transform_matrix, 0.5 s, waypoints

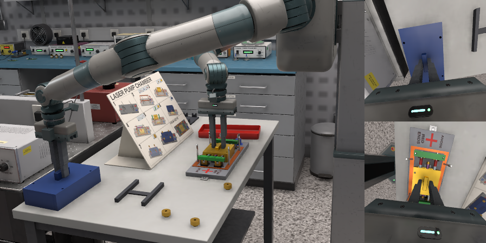R 337 70 63, 0 0 -100, 100 0 0, 24. L 741 446 70, 0 0 -100, -100 7 0, 16. Base. Camera -133 1546 633, 36 -88 -29, -93 -36 -5
right matrix: -0.003 1.000 -0.004 0.337 1.000 0.003 -0.003 0.070 -0.003 -0.004 -1.000 0.063; gripper: 0.024
left matrix: -0.068 -0.998 -0.001 0.741 -0.998 0.068 -0.002 0.446 0.002 0.001 -1.000 0.070; gripper: 0.016
base: 0.000 0.000 0.000

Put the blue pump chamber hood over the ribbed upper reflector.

right matrix: -0.003 1.000 -0.004 0.341 1.000 0.003 -0.003 0.063 -0.003 -0.004 -1.000 0.115
left matrix: -0.050 -0.999 -0.004 0.699 -0.999 0.050 0.000 0.431 0.001 0.004 -1.000 0.116; gripper: 0.000
